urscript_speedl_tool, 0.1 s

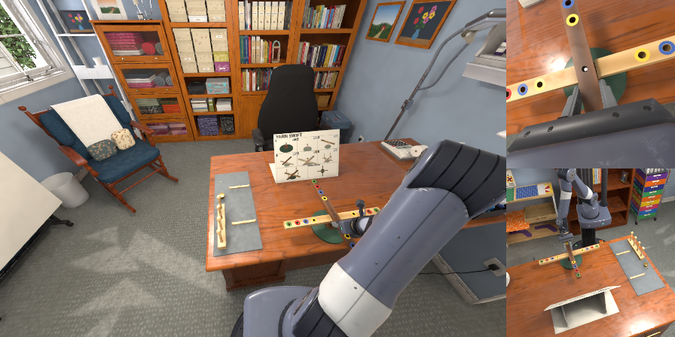R 384 688 396, -9 83 56, 99 -1 17, 34. Base. Camera 1544, 0 67 74, 100 0 0

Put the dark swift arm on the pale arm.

speedl(in_tool([-0.007, 0.010, 0.007, 0.00, 0.00, 0.00]), a=5)
rq_move(255)
set_base([0.000, 0.000, 0.00])
